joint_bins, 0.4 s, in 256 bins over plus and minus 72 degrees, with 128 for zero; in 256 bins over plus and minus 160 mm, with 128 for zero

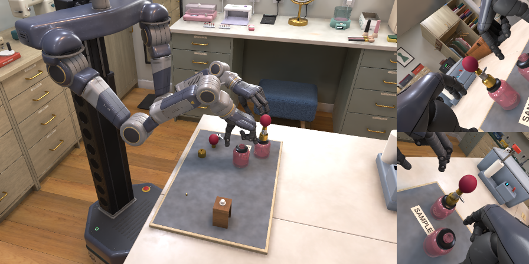R joints -16 55 -6 67 18 -87 -19, 610 35 120, 2 -2 -100, 71 70 0, 55, tips 15 -1 124, 15 96 127, 6 44 74, -10 41 66, -21 40 59. L joints -23 19 38 111 19 -61 -38, 574 212 125, 57 1 -82, -79 27 -54, 60, tips 15 -9 125, 24 -84 126, 6 -84 125, -10 -40 66, -21 -39 60. Torso joints 578. Base. Camera 1031 -755 767, -50 66 -56, 80 60 -1

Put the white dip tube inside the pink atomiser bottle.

144 127 125 134 132 127 97 74 128 140 128 128 117 128 128 128 128 128 128 128 128 128 128 128 128 128 128 128 128 128 159 128 128 128 128 128 128 128 128 128 128 128 128 128 128 128 128 128 128 128
